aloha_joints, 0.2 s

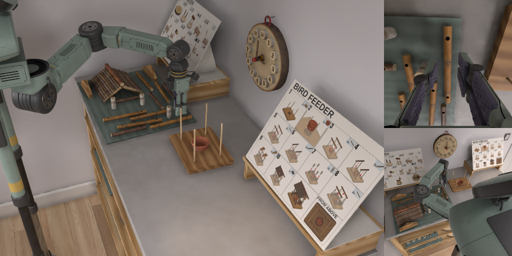R joints -49 103 89 98 77 89 -52, 745 -6 75, -1 0 -100, 5 -100 0, 32. Torso joints 603. Base. Camera 233 -1357 982, 32 76 -57, 92 -38 1
[-0.856, 1.790, 1.561, 1.709, 1.349, 1.555, -0.905, 0.26, 0.603, 0.000, 0.000, 0.000]

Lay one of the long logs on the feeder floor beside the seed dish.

[-0.855, 1.757, 1.600, 1.724, 1.387, 1.518, -0.914, 0.26, 0.603, 0.000, 0.000, 0.000]
